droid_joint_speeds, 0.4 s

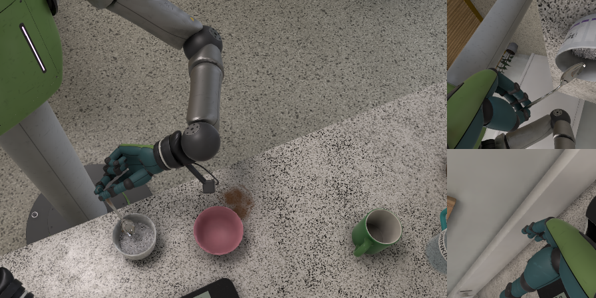R joints 28 29 -12 129 18 -80 129, 587 -198 303, 73 66 -15, 56 -72 -42, 96, tips 15 -12 123, 21 106 124, 4 106 125, -13 107 122, -28 104 102. L joints 36 31 -46 110 110 -88 169, 342 -22 148, -19 -98 -6, 71 -18 68, 0, tips 15 -39 124, 24 -52 125, 5 -51 125, -10 -43 56, -22 -42 51. Camera 678 -141 954, -24 38 -89, 77 63 6

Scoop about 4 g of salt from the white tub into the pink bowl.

[0.00, 0.00, 0.00, 0.00, 0.00, 0.00, 0.00, 0.00, 0.000, 0.000, 0.000, 0.000, 0.000, 0.000, 0.000, 0.000, 0.000, 0.000, 0.000, 0.000, 0.000, 0.000, 0.000, -0.10, 0.00, -0.06, -0.09, -0.12, 0.05, -0.18, 1.00, 0.000, 0.000, 0.000, 0.000, 0.000, 0.000, 0.000, 0.000, 0.000, 0.000, 0.000, 0.000, 0.000, 0.000, 0.000]
